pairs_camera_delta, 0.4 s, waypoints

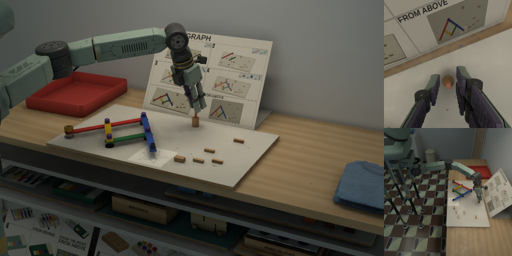R 12 -78 1885, 24 79 57, 66 29 -69, 25. Base. Camera 753, 0 -92 -39

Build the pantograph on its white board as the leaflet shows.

position x=-1 y=+0 z=-1 grip=-25 | base forward=+0 left=+1 turn_left=+0.0
